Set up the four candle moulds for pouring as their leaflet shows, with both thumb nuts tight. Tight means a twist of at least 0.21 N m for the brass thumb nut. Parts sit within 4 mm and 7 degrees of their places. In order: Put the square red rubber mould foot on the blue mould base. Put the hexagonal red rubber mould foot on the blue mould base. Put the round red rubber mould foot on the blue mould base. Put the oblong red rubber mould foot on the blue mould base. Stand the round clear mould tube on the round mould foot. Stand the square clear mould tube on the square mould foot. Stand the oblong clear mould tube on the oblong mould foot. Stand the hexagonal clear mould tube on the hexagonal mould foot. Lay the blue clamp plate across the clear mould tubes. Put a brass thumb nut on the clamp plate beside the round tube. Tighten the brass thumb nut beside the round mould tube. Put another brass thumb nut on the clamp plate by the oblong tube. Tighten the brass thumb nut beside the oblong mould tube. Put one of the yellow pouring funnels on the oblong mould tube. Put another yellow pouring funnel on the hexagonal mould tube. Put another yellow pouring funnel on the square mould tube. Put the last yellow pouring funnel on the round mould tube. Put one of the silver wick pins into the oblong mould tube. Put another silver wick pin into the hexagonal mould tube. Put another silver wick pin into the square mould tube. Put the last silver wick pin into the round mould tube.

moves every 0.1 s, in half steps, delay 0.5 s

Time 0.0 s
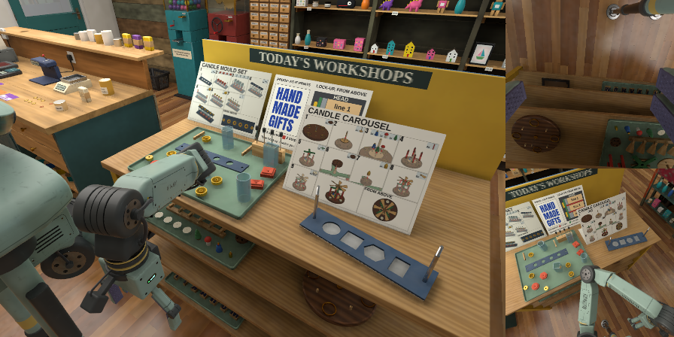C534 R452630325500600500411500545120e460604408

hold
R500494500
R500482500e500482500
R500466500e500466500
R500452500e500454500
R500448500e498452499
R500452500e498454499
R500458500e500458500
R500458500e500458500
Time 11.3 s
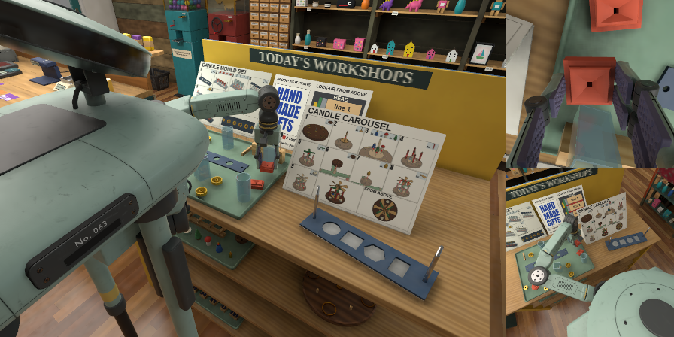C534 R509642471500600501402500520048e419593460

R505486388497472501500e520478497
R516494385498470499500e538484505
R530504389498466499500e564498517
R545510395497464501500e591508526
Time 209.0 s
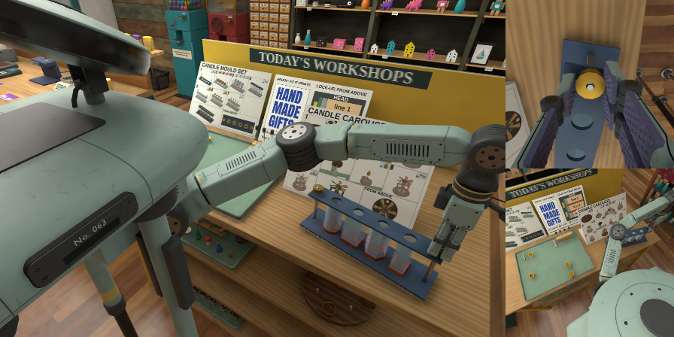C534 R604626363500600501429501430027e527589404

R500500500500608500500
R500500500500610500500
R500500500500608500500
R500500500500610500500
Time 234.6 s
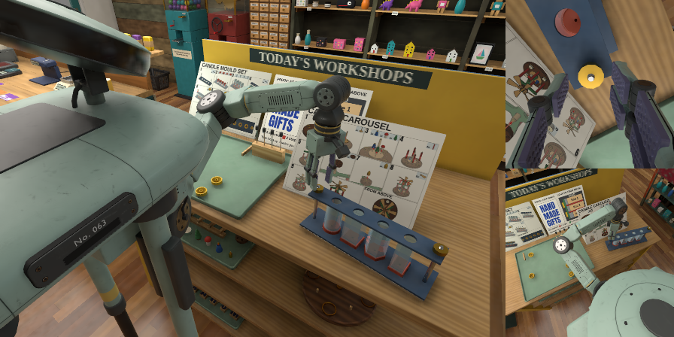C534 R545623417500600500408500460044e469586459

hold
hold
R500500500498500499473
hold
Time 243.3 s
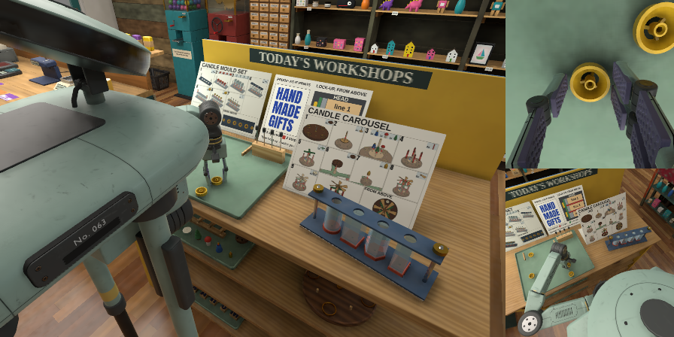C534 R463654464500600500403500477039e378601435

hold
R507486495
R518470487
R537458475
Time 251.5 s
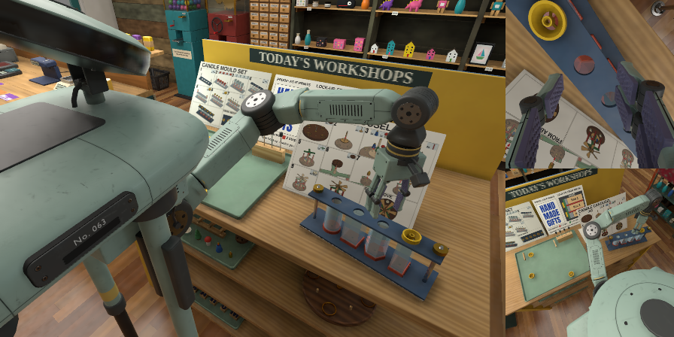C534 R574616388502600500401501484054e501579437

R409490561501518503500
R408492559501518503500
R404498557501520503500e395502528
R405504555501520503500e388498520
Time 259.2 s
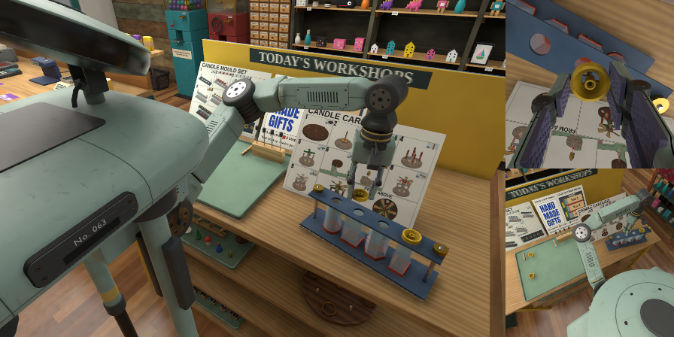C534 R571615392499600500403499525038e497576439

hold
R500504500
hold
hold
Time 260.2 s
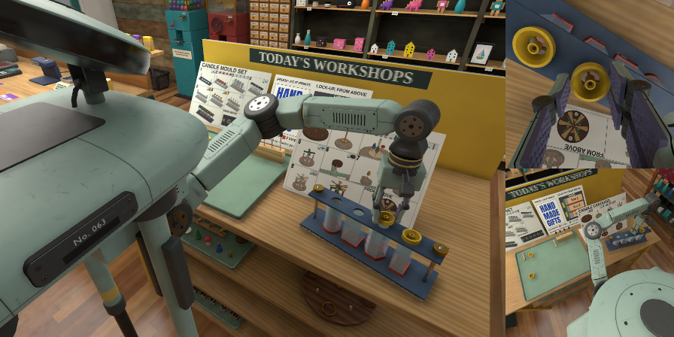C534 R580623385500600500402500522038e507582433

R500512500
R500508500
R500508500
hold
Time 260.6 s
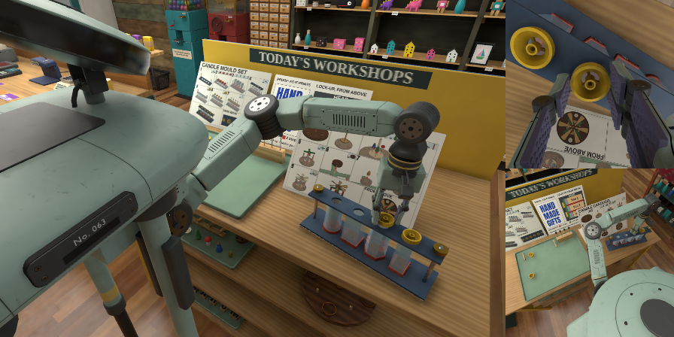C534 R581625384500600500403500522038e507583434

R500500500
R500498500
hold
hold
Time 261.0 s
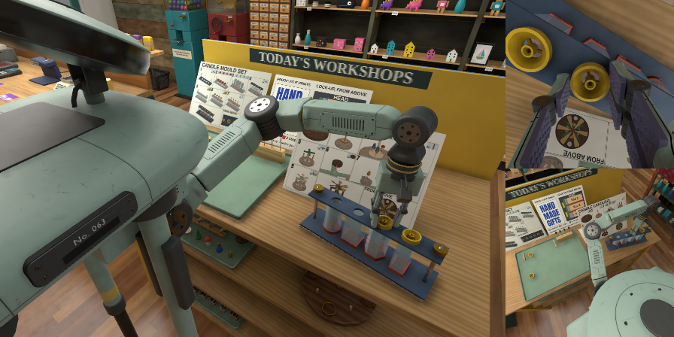C534 R580627385500600500402500522038e507583434

hold
hold
R500498500500500500516
hold
R500498500
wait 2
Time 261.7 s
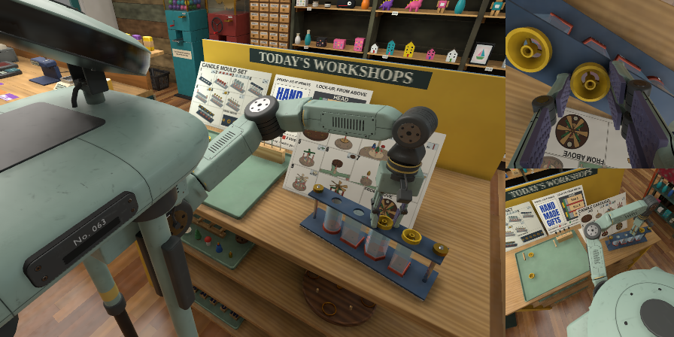C534 R580627385500600500402500522038e507583434

hold
R496482503502498501500
R489464508
R469460524500496500500
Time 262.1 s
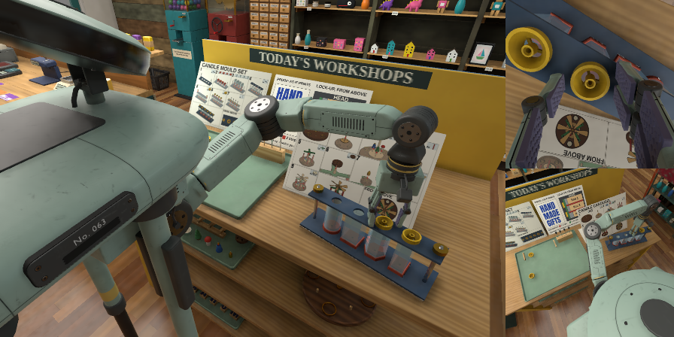C534 R580627385500600500402500522054e507583434

R445466541500492500500
R426474555500490500500
R416478561500490500500
R414480564499488502500
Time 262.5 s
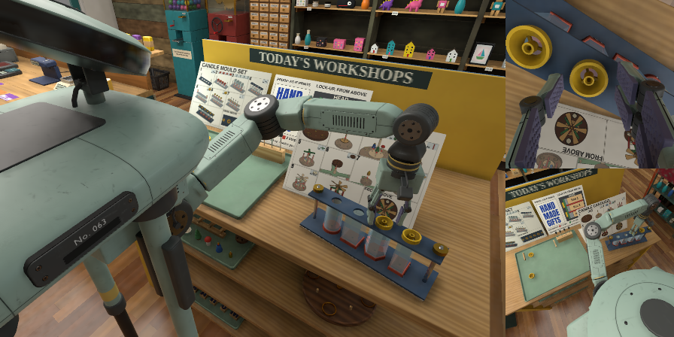C534 R580623385500600500402500521054e506581434

R411482565499488502500
R410484567499488502500
R411486565501488503500
R411488565501488503500
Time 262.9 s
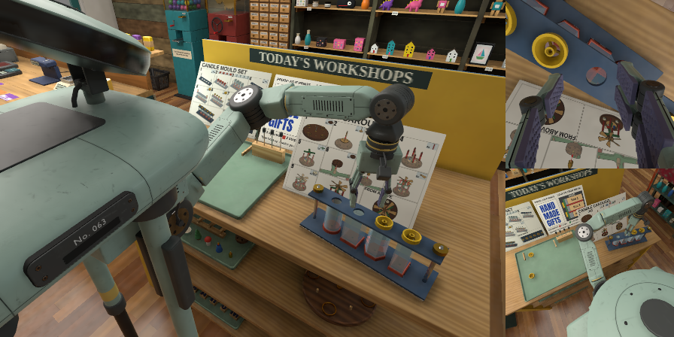C534 R565617396501600500401501515054e492578444

R408492566499488502500
R407496567499488502500
R411502565501488503500
R410508567501486503500
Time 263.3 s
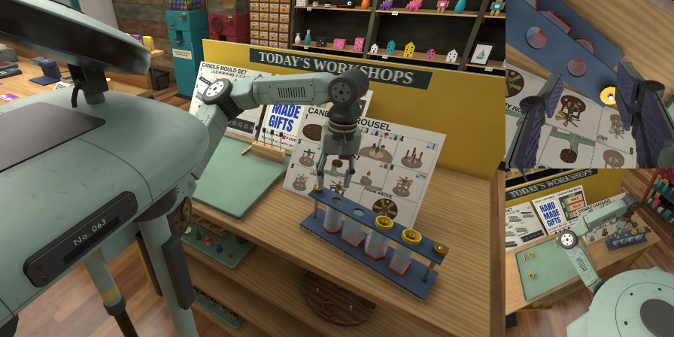C534 R547613409501600500400501506054e472578454

R410512567499486502500e393524507
R411512565499488502500e384504490
R408514566501488503500e383504483
R410514567501488503500e387502473
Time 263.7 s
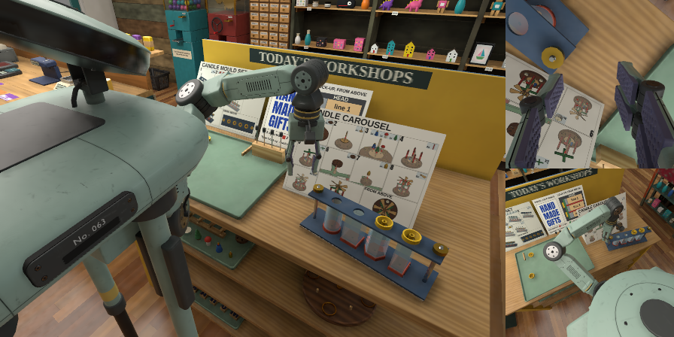C534 R528612423501600500400501497054e450581460

R413516566499488502500e391502465
R414516564499488502500e396496456
R409518564502488501500e401500452
R412518563502488501500e415510455
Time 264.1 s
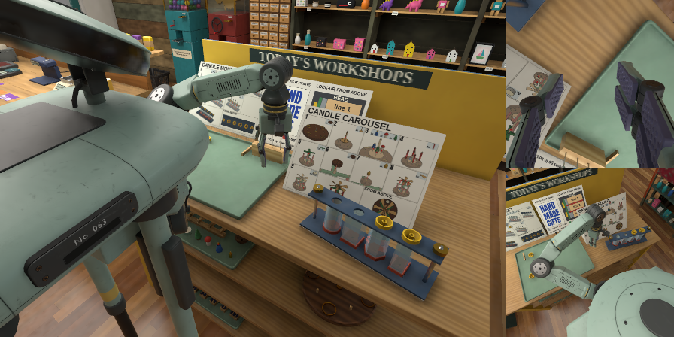C534 R509615437500600500401500488054e426584459

R414518564500488500500e422500447
R413520566499488502500e428504448
R411520565502488501500e438512454
R412524563502488501500e444502448
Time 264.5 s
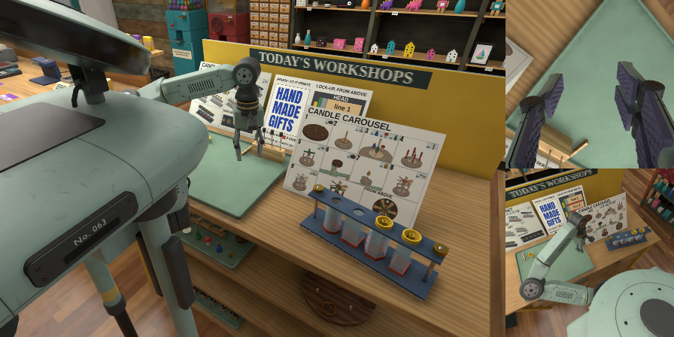C534 R490619451500600500402500479054e403585450

R414524564502488501500e452500450
R414522564502488501500e460514464
R414524564500488500500e466526474
R415526562499488502500e474508472
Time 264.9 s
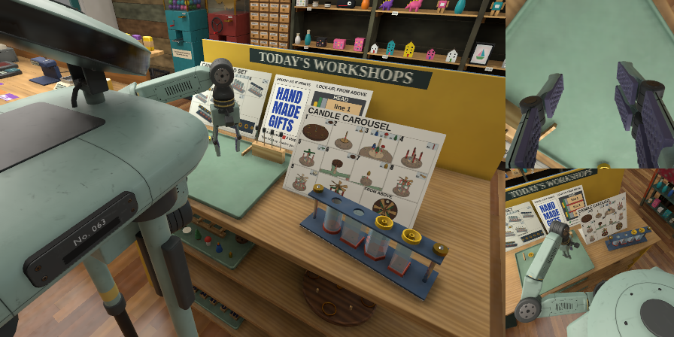C534 R471623465500600500404500471054e388587440

R412528563501488503500e477492467
R414526564502488501500e482498474
R414526564502488501500
R414528564502488501500
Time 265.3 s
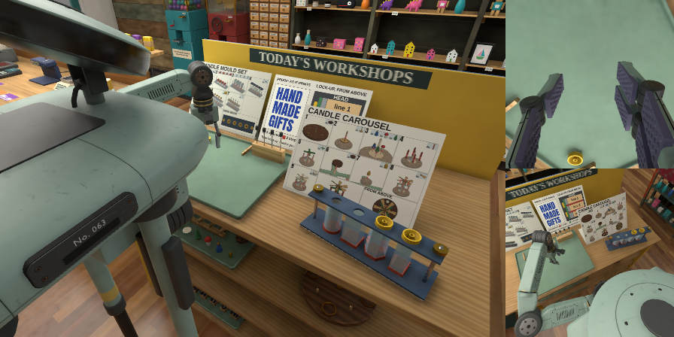C534 R453628478501600500407500462054e379590431

R418528562502488501500
R419526560502488501500
R428526556502490501500
R442530546502492501500
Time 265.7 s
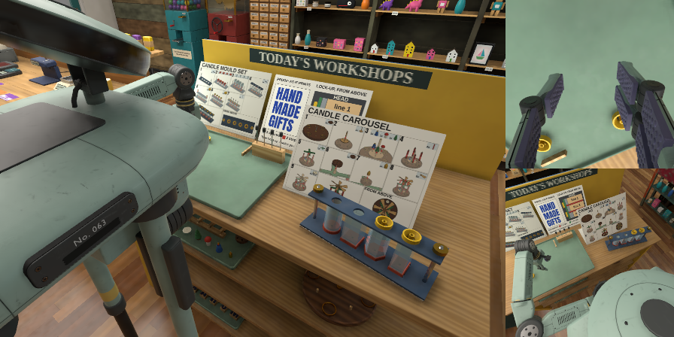C534 R434634492500600499411500454054e375591426

R459532532502494501500
R478528520
R490522510
R498512503
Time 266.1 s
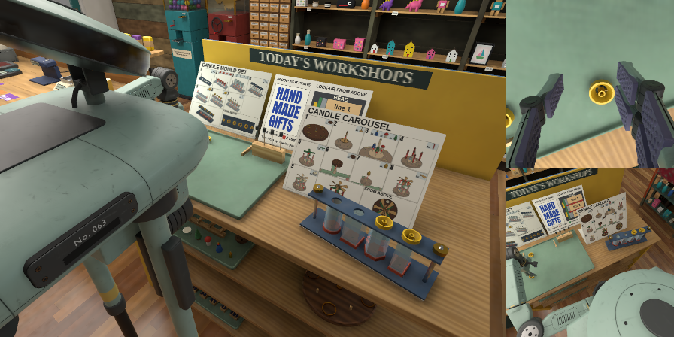C534 R416639504500600499415500447054e373595427

R500504500
hold
hold
R500516500
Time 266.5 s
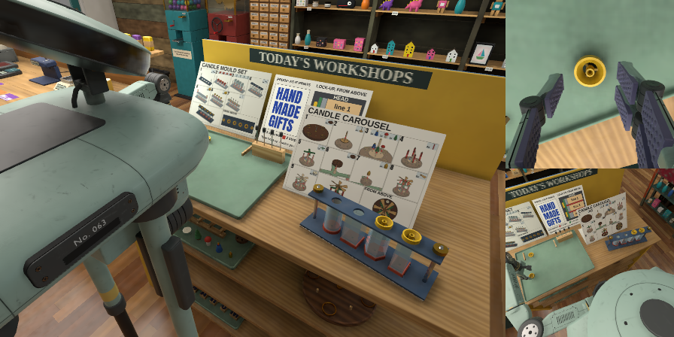C534 R410645509500600500417500445054e373599428

R500532500
R500536500
R500528500
R500520500
R500512500
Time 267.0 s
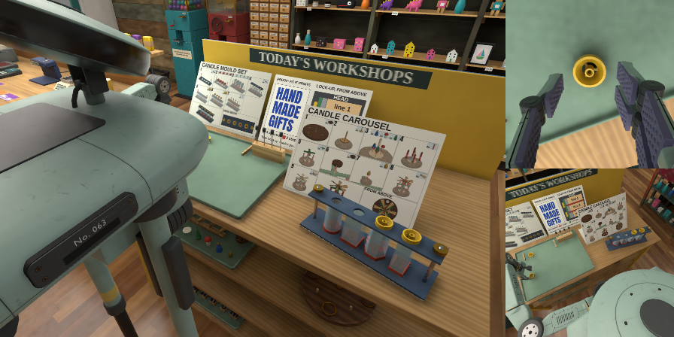C534 R410646509500600500417500445054e373599428

R500506500
hold
hold
R500500500500500500474
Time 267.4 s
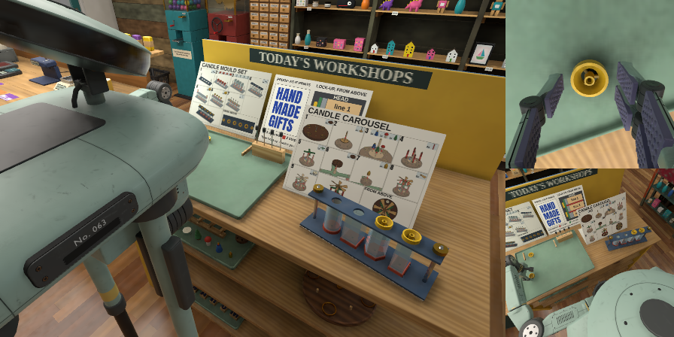C534 R410653509500600500417500445054e372603428

hold
hold
hold
hold
hold
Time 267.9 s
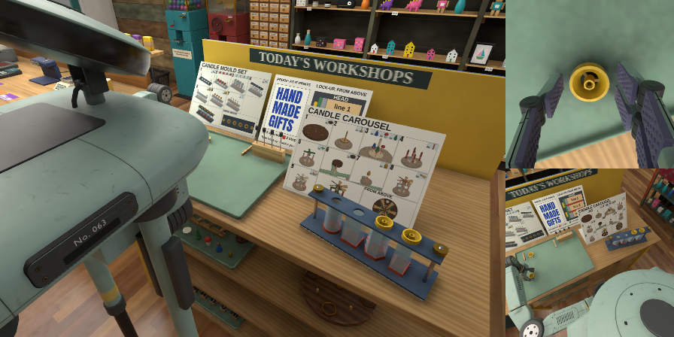C534 R410654509500600500417500445054e372603427

hold
hold
hold
hold
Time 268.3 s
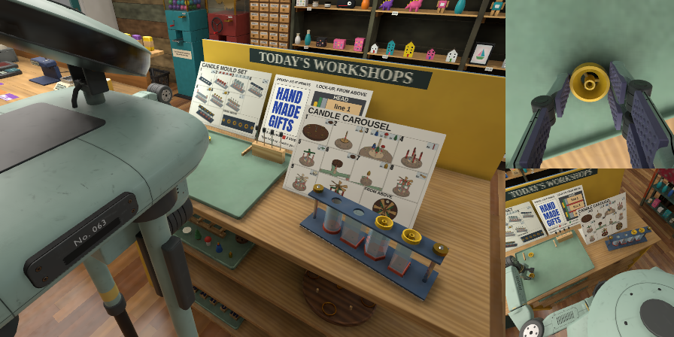C534 R410654509500600500417500445039e372603427

R510484494
R522470485
R543464469500498500500
R561464456
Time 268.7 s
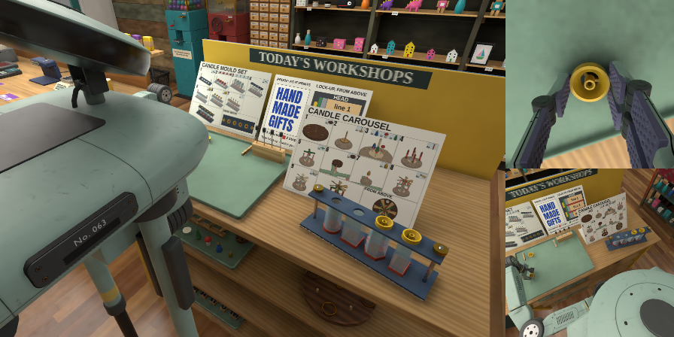C534 R410654509500600500417500445038e372603428

R576464446
R584464439
R588464437
R591462436
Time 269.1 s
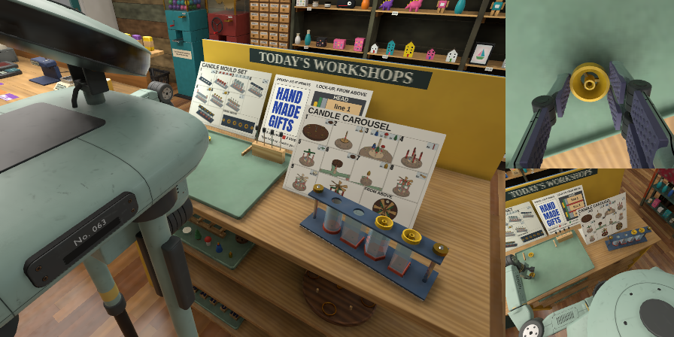C534 R415649505500600500417500444038e372600427

R591462436498498499500
R592464434
R590466438
R590466438
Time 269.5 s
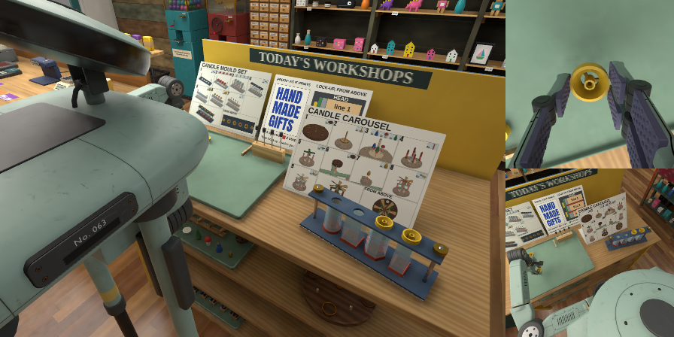C534 R432642493499600501417500444038e373595426

R591466436e538458521
R593466433498498499500e543454522
R591470436e546476537
R592470437e552494550
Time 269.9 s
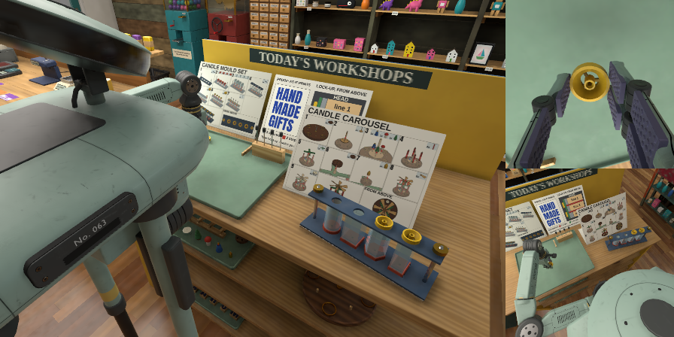C534 R448635481499600501418500443038e378588429

R591472436e561488547
R591472436e568492551
R592472434499498497500e575486546
R591476436e582488546
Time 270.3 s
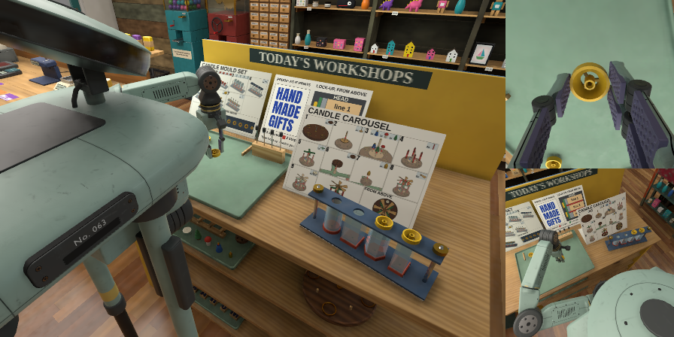C534 R470627466499600501418500442038e387580435

R592476434e592488544
R592476434e602494543
R592478434500498500500e606492536
R594480433e615498532
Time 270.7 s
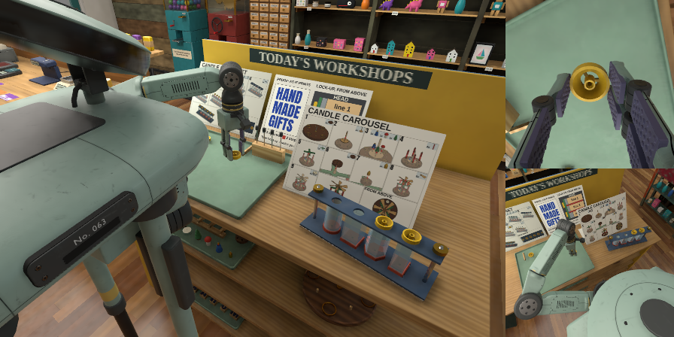C534 R487622454499600500418500442038e401577445

R593482435e614496522
R591482436e618502515
R592484434499498497500e616502505
R592490434e611490491
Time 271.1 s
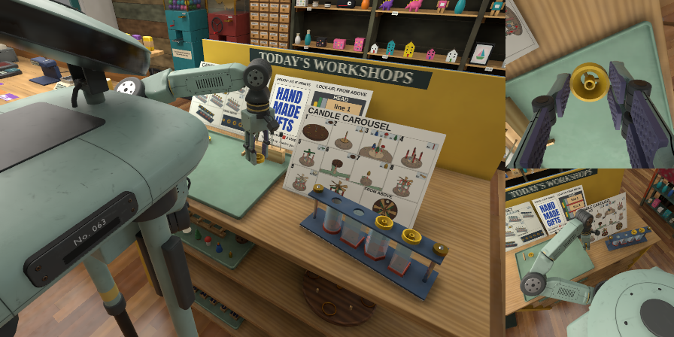C534 R506616440500600500419500442038e422575453

R591498436e611498486
R592506434e616512485
R592516434e608510475
R591520436501498498500
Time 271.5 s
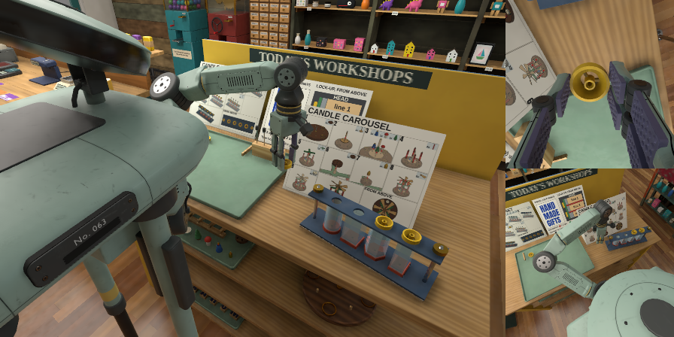C534 R526612426499600500419499441038e448575457

R586520440
R578522447
R562528459
R546534471
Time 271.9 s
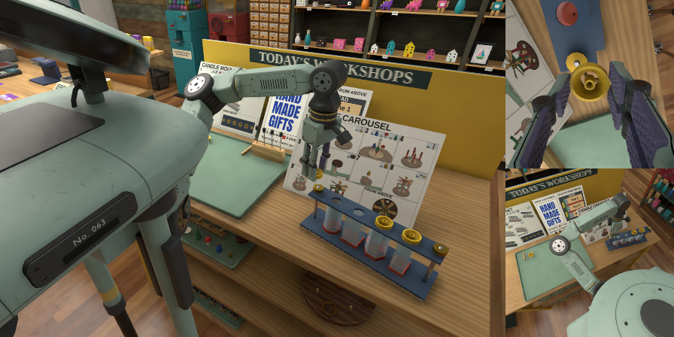C534 R546613412499600500420499440038e473575452

R528532483
R511526492
R503514499
hold
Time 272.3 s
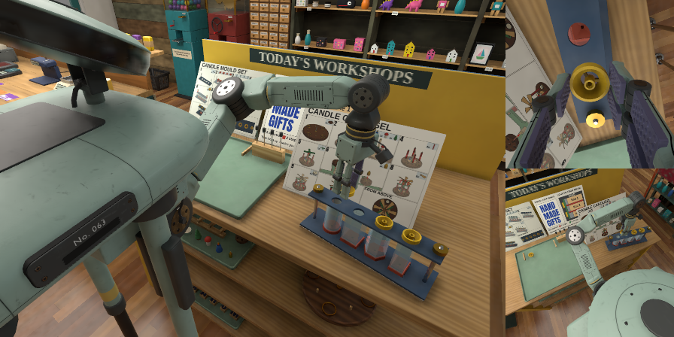C534 R565618398499600501420500439038e490575444

hold
hold
R500502500
R500504500
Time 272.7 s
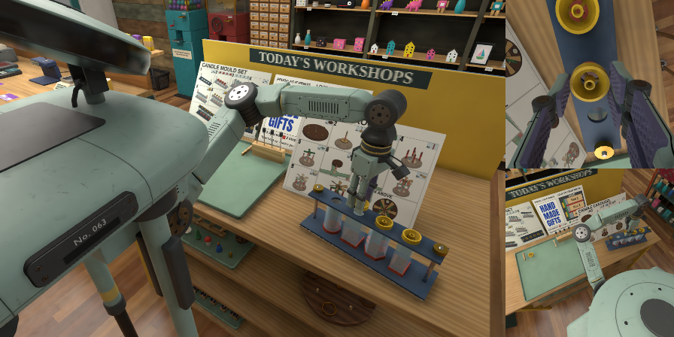C534 R568623396500600501420500439038e493578443

R500508500
R500510500
R500512500
R500512500498500499500
R500510500
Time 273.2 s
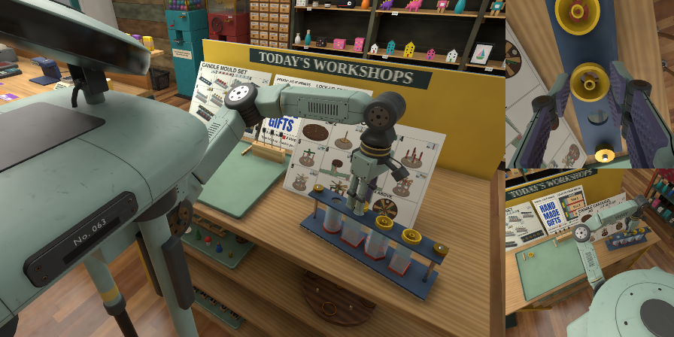C534 R568623396500600500420500439038e493578443

R502506501
R502504501
R500504500
R500504500
